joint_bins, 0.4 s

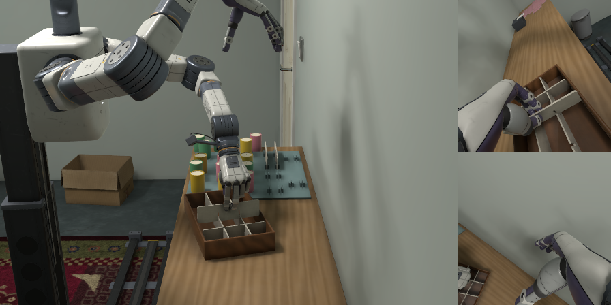R joints 112 52 -67 102 -97 103 -132, 519 -247 549, 0 0 -100, 100 0 0, 96, tips 15 -12 123, 21 106 124, 4 106 125, -13 107 122, -28 104 102. L joints 75 13 -103 90 75 -36 4, 464 -128 90, -3 -3 -100, -21 98 -3, 0, tips 15 -38 124, 24 -51 126, 6 -52 125, -10 -42 56, -22 -41 51. Torso joints 784. Base. Camera 393 -1598 786, 5 94 -34, 100 -6 -2

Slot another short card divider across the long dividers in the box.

128 128 128 128 128 128 128 255 128 128 128 128 128 128 128 128 128 128 128 128 128 128 128 124 127 127 124 126 131 126 0 128 128 128 128 128 128 128 128 128 128 128 128 128 128 128 128 128 128 128
